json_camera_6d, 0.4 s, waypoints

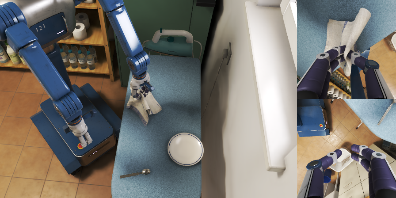R -257 152 1109, 0 57 82, 63 64 -44, 20, tips 0 -19 145, 12 18 146, -12 18 147. L -34 -19 1314, 2 56 83, -75 56 -35, 0, tips 0 8 146, 12 -5 148, -12 -5 148. Camera 2063, 0 -57 -82
{"right": {"position": [-0.257, 0.152, 1.109], "rotation": [0.773, -0.524, 0.358, 0.635, 0.637, -0.438], "gripper": 0.020, "thumb": [0.000, -0.019, 0.145], "index": [0.012, 0.018, 0.146], "middle": [-0.012, 0.018, 0.147]}, "left": {"position": [-0.034, -0.019, 1.314], "rotation": [0.662, 0.613, -0.430, -0.749, 0.561, -0.354], "gripper": 0.000, "thumb": [0.000, 0.008, 0.146], "index": [0.012, -0.005, 0.148], "middle": [-0.012, -0.005, 0.148]}}

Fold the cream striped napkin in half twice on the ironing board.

{"right": {"position": [-0.258, 0.151, 1.110], "rotation": [0.773, -0.524, 0.358, 0.635, 0.637, -0.438], "gripper": 0.021, "thumb": [0.000, -0.020, 0.145], "index": [0.012, 0.018, 0.146], "middle": [-0.012, 0.018, 0.146]}, "left": {"position": [-0.037, -0.059, 1.285], "rotation": [0.663, 0.615, -0.428, -0.749, 0.561, -0.353], "gripper": 0.000, "thumb": [0.000, -0.008, 0.139], "index": [0.012, 0.008, 0.142], "middle": [-0.012, 0.009, 0.142]}}
